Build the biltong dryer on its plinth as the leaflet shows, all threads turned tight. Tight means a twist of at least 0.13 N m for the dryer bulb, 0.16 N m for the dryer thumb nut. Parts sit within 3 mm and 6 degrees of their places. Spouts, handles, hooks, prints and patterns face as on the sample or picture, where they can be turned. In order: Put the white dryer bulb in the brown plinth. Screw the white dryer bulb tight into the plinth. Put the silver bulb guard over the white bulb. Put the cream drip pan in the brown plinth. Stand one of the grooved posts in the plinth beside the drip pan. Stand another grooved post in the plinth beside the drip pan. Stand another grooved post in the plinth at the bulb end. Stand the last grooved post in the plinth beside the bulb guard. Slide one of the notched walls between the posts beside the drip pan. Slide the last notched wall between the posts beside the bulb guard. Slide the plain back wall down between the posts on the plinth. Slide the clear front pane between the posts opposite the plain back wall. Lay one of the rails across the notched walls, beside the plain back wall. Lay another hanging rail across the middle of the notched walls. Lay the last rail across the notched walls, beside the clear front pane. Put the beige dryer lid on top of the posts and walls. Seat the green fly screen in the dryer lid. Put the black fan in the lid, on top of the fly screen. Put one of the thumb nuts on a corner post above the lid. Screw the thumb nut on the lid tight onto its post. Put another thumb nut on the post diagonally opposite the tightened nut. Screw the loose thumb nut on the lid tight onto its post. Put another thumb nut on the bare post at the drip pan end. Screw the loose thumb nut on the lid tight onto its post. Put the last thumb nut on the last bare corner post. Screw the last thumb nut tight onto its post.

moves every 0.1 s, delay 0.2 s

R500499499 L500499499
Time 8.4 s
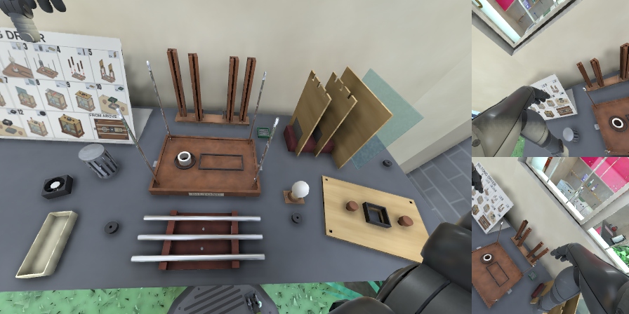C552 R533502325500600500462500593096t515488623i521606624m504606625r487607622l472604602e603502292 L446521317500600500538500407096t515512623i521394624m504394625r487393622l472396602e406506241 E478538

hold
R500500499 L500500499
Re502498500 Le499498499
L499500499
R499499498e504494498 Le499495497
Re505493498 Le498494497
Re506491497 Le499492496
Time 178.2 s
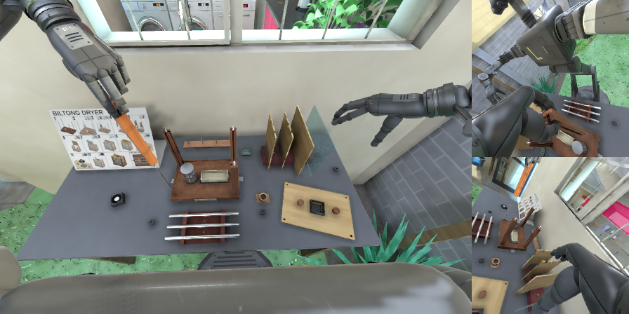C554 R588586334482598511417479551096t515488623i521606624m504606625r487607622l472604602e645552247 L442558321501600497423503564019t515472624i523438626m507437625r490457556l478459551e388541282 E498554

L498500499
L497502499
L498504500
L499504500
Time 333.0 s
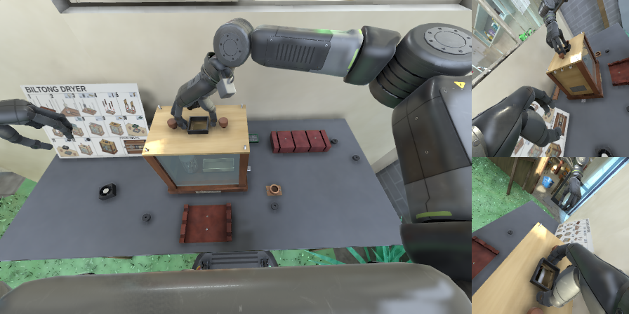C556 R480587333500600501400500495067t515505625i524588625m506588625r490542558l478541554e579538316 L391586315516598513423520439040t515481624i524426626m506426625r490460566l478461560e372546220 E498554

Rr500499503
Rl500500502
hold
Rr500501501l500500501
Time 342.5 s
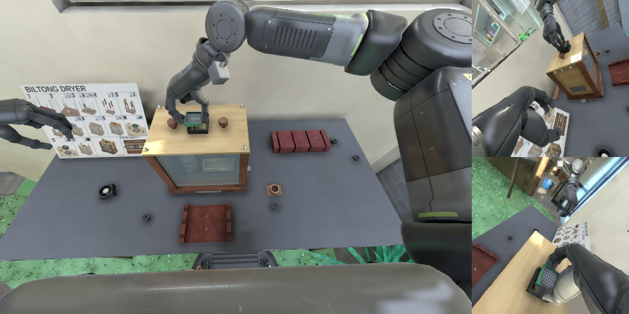C556 R477580330500600500400500494042t515517624i523574625m506574625r490543556l478542551e577534315 L391586315516598513423520439040t515481624i524426626m506426625r490460566l478461560e372546220 E498554

hold
R501500499501501499500
R501501499501501498500
R501503499501501498500
R501504500
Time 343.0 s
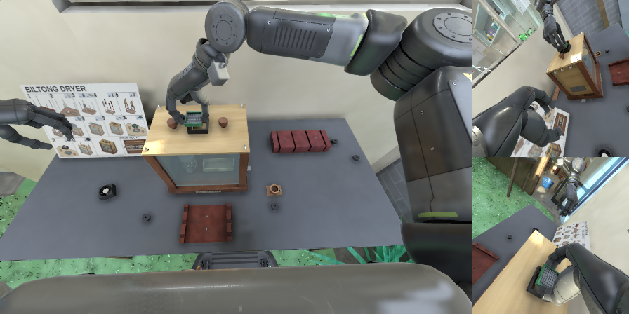C556 R477581330501600501400501495042t515517624i523574625m506574625r490543556l478542551e577534315 L391586315516598513423520439040t515481624i524426626m506426625r490460566l478461560e372546220 E498554

R501503500
R502503500
R502504499
R501504499
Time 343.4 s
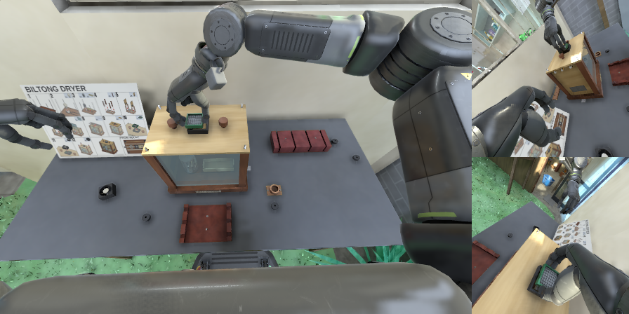C556 R477582331502600501400502496042t515517624i523574625m506574625r490543556l478542551e576534315 L391586315516598513423520439040t515481624i524426626m506426625r490460566l478461560e372546220 E498554

R501505499
R501499499
hold
R501499500
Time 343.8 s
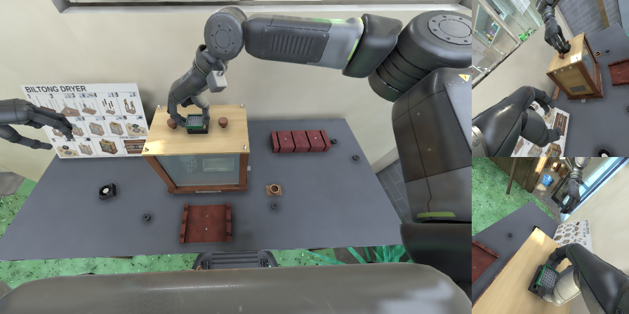C556 R477583331502600501400502496042t515516624i523574625m506574625r490543556l478542551e576535316 L391586315516598513423520439040t515481624i524426626m506426625r490460566l478461560e371546221 E498554

hold
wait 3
R501498499500500499500
R501499499500500498500
R501500499
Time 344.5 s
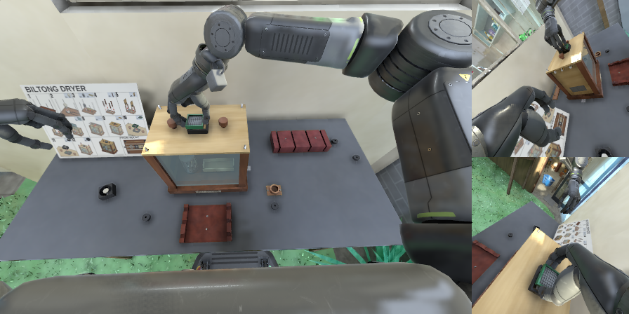C556 R477583331502600501400502496042t515516624i523574625m506574625r490543556l478542551e576535316 L391586315516598513423520439040t515481624i524426626m506426625r490460566l478461560e372546220 E498554

R501501500501499500500t499510499i501496500
R500501500501497500500
R500501499500498500500
R500502499500501500500
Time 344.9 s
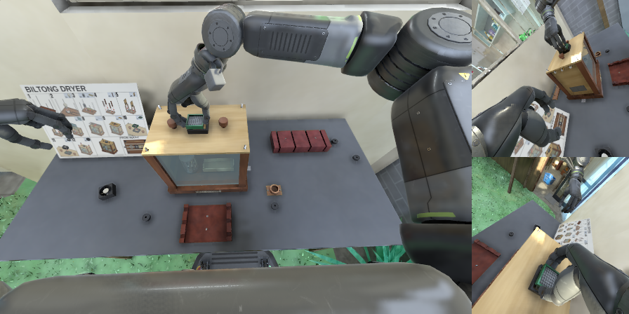C556 R477583331504600502400504495042t515516624i524574625m506574625r490543556l478542551e575534316 L391586315516598513423520439040t515481624i524426626m506426625r490460566l478461560e372546221 E498554

R501502499500504500500
R502502498500505500500
R503502499
R503502500500498499500t502510499i499497499
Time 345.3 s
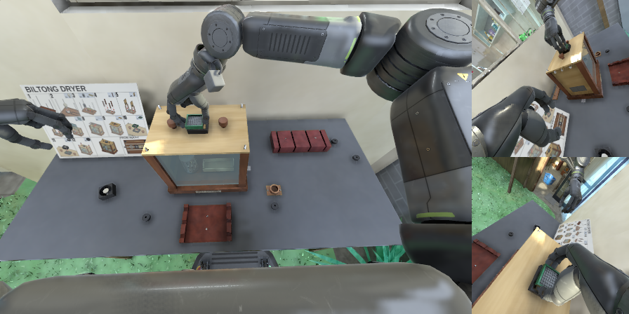C556 R477583331504600502400504496042t514516624i525573626m506574625r490543556l478542551e575534316 L391586315516598513423520439040t515481624i524426626m506426625r490460566l478461560e372546221 E498554

R503502501500496499500
R502502501500495500500
hold
R501502501499501500500
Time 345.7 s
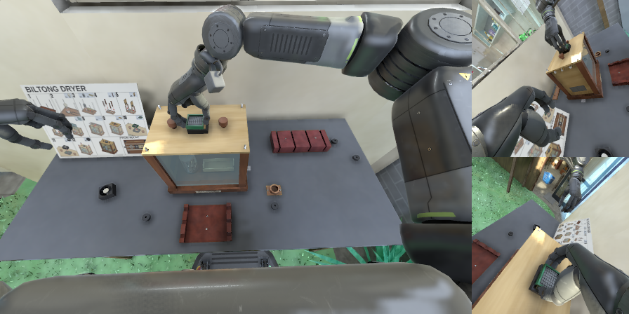C556 R478583331504600502400504496042t515516625i524573625m506574625r490543556l478542551e576535316 L391586315516598513423520439040t515481624i524426626m506426625r490460566l478461560e372546221 E498554

R501503500499503499500
R501505499500502499500
R501505499
hold
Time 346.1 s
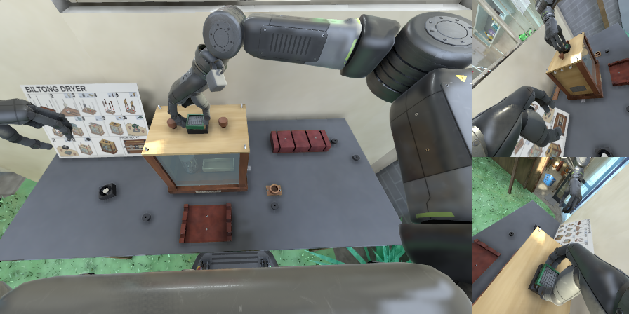C556 R477584331503600501400504495042t515516625i524573625m506573625r490543556l478542551e575535316 L391586315516598513423520439040t515481624i524426626m506426625r490460566l478461560e372546221 E498554

hold
R501499500500500500500
hold
hold
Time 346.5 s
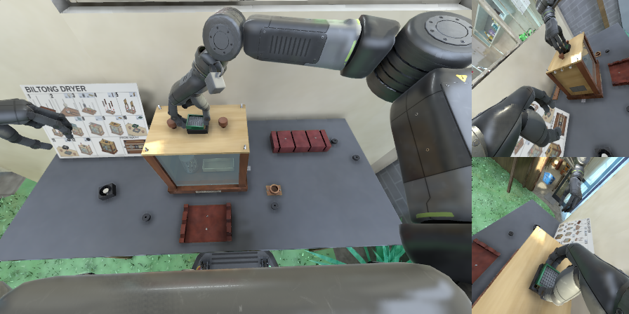C556 R477584331504600502400504496043t515515625i524573625m506573625r490543556l478542551e575535316 L391586315516598513423520439040t515481624i524426626m506426625r490460566l478461560e371546221 E498554

hold
R501499500
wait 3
Rt501507499i500497500m500498500
Rt500502500i500499500m500499500
Rt500499500i500501500m500501500
Rt500499500i500501500m500501500
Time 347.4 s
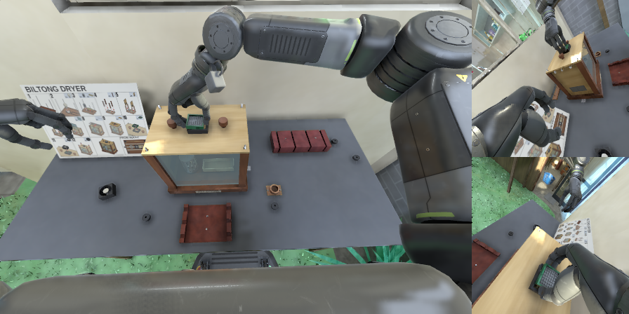C556 R477584331504600502400504496043t515516625i524574625m506574625r490543556l478542551e576535316 L391586315516598513423520439040t515481624i524426626m506426625r490460566l478461560e372546221 E498554

Rt500498500i500502500m500502500
Rt500498500i500503500m500503500
Rt500494500i500507500m500507500r500499502l500499501
Rt500495500i500508500m500508500r500498504l500498504
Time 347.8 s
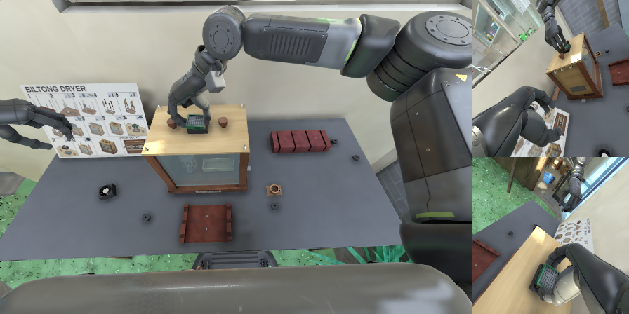C556 R477584331504600502400504496047t515513625i524575625m506576625r490543556l478542551e576535316 L391586315516598513423520439040t515481624i524426626m506426625r490460566l478461560e372546220 E498554

Rt500497500r500497505l501497504
Rr500499506l501498505
Rl500500503
Rr500500504l500500503
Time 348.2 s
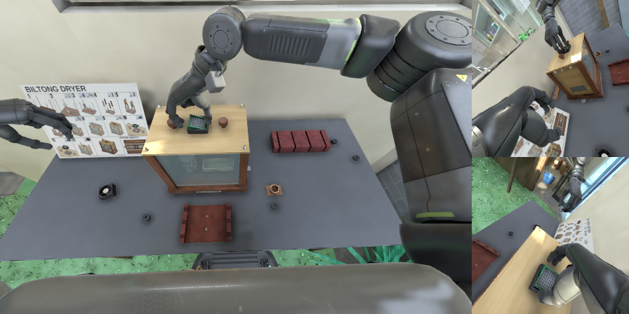C556 R477584331504600502400504496060t515509625i524583625m506584625r490540560l478539555e576535316 L391586315516598513423520439040t515481624i524426626m506426625r490460566l478461560e372546220 E498554

hold
Rr500500502l501500502
hold
R502499499r500500501
R503500500l500500501
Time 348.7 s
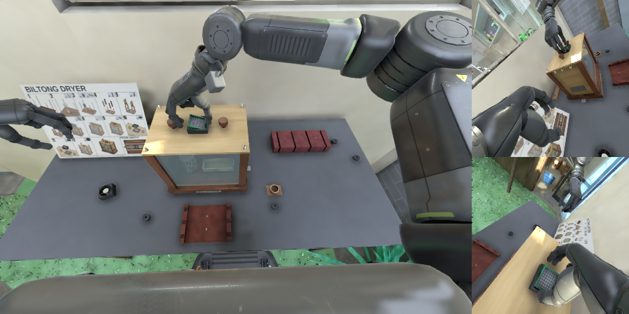C556 R477584331504600502400504496060t515509625i524584625m506584625r490541565l479539559e576535316 L391586315516598513423520439040t515481624i524426626m506426625r490460566l478461560e372546220 E498554

R505502502
R506502503
R506500502
R506498502
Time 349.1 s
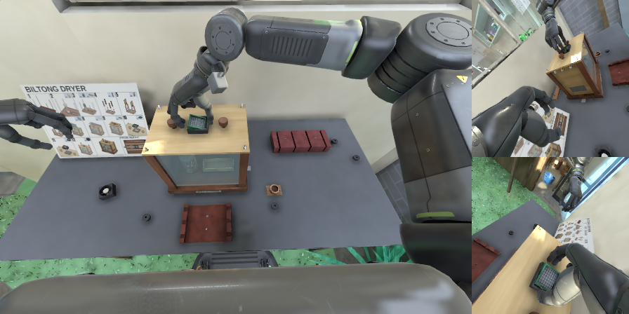C556 R479585331504600502400504496060t515509625i524584625m506584625r490540566l479539560e576536316 L391586315516598513423520439040t515481624i524426626m506426625r490460566l478461560e372546220 E498554

R505499501
R505499500
hold
R503499499i499500500
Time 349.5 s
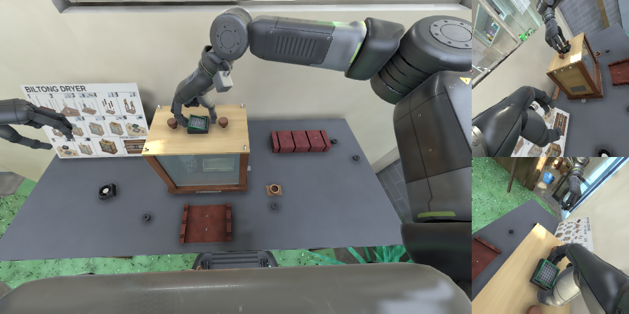C556 R480585332504600502400504496060t515509625i524584625m506584625r490540566l478539560e578536316 L391586315516598513423520439040t515481624i524426626m506426625r490460566l478461560e372546220 E498554

hold
R503499500
hold
R503500500i500498500
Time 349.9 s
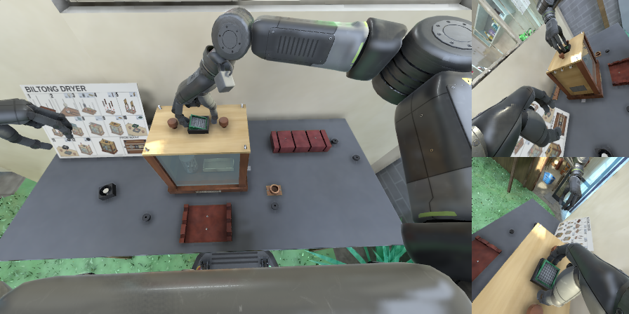C556 R481585332504600502400504496061t515509625i524585625m506585625r490540566l478539560e579536315 L391586315516598513423520439040t515481624i524426626m506426625r490460566l478461560e372546220 E498554

Rm500498500
R501499499
Ri500497500m500497500
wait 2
Rm500497499
Ri500497500
R502498500 L501500499t500503500i500497499m500497500
R502492500 L501506499500501501500t500508500i500492499m500491500
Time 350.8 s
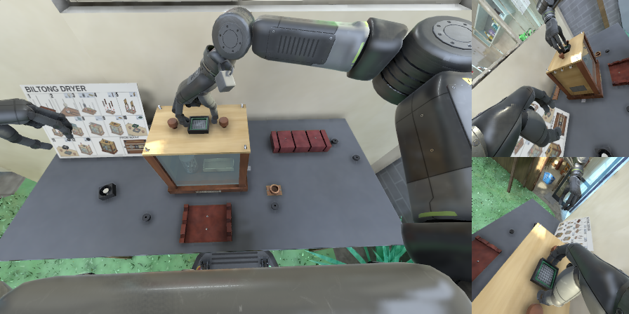C556 R481584332504600502400504496061t515509625i524585625m506585625r490540566l478539560e579536315 L392586315516598513423520439040t515481624i524426626m506426625r490460566l478461560e372546220 E498554

R503485499m499498500 L500515498499502502500t500510500i500490500m500490500
R511482498500501501500i500501500m500500501 L498527496498504503500
R521483498500503501500m500502501 L496537494498505503500
R535487497500506502500 L497544494498506504500
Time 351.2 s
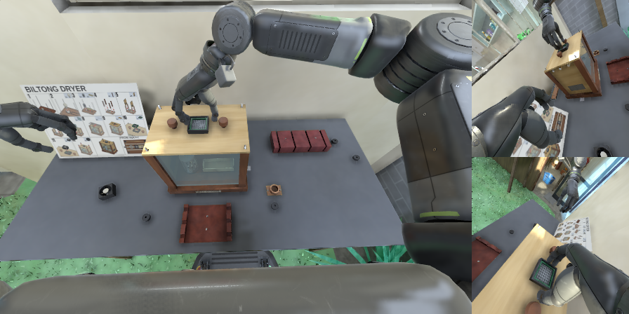C556 R482581332504600502400504496058t515509625i524582625m506583625r490540566l478539560e579535315 L391589314515598512422519440053t515487624i524419625m506419625r490460566l478461560e371546221 E498554

R546490496501507503500i500501500e546497483 L497547493498506505500m500499500
R553492496501508504500e551498477 L497548493497506505500
R554492495500508503500e549501474 L496547493497507505500
R554492495500508503500e549506470 L495547493498507505500
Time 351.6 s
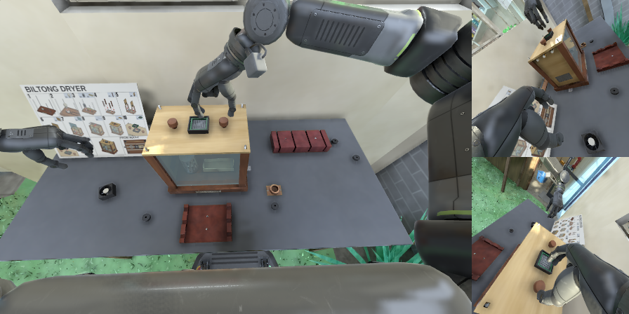C556 R496576332501600502400501504060t515509625i524584625m506584626r490540566l478539560e594533310 L389609312510599507416513447060t515491624i524416626m506416625r490460566l478461560e371548224 E498554

R553491495501508503500e545506467 L496545494498506505500
R553492495501508503500e542508464 L497539495498505504500
R554492496500508503500e538509462 L498530495498504503500
R555492496500509503500e536509458 L499521496499503503500
